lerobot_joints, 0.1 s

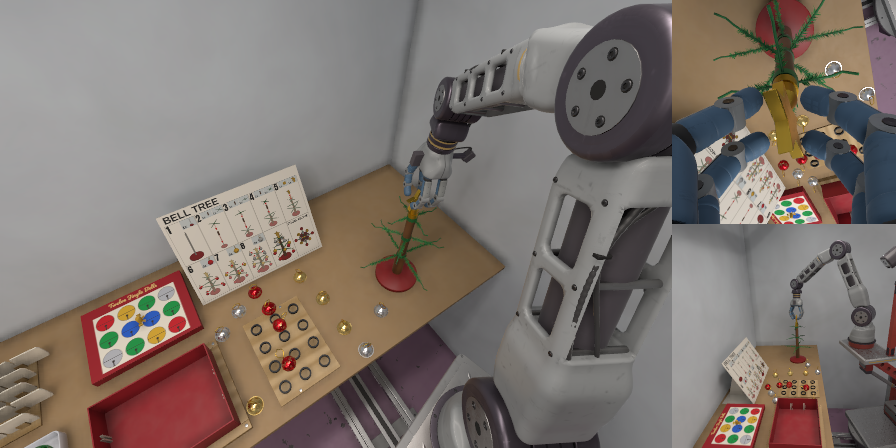R joints 44 18 110 8 53 167, 586 -317 365, 7 9 -99, -82 58 0, 24, tips 18 -20 147, 18 20 146, -18 21 147, -18 -20 146. Torso joints 521. Base. Camera 360 223 939, 43 -46 -78, -73 -68 0
{"j1.pos": 44.0, "j2.pos": 17.7, "j3.pos": 110.0, "j4.pos": 7.9, "j5.pos": 53.2, "j6.pos": 166.6, "grip.pos": 19, "thumb_x.pos": 18.1, "thumb_y.pos": -20.4, "thumb_z.pos": 146.9, "index_x.pos": 18.4, "index_y.pos": 19.6, "index_z.pos": 146.5, "middle_x.pos": -18.4, "middle_y.pos": 20.8, "middle_z.pos": 147.0, "ring_x.pos": -18.4, "ring_y.pos": -19.5, "ring_z.pos": 146.5, "t1.pos": 520.8, "forward.pos": 0.0, "left.pos": 0.0, "turn_left.pos": 0.0}

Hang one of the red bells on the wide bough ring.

{"j1.pos": 44.0, "j2.pos": 17.4, "j3.pos": 109.7, "j4.pos": 7.9, "j5.pos": 53.8, "j6.pos": 166.7, "grip.pos": 19, "thumb_x.pos": 18.0, "thumb_y.pos": -20.1, "thumb_z.pos": 146.9, "index_x.pos": 18.4, "index_y.pos": 20.4, "index_z.pos": 145.8, "middle_x.pos": -18.4, "middle_y.pos": 20.5, "middle_z.pos": 147.0, "ring_x.pos": -18.4, "ring_y.pos": -19.9, "ring_z.pos": 145.8, "t1.pos": 520.8, "forward.pos": 0.0, "left.pos": 0.0, "turn_left.pos": 0.0}
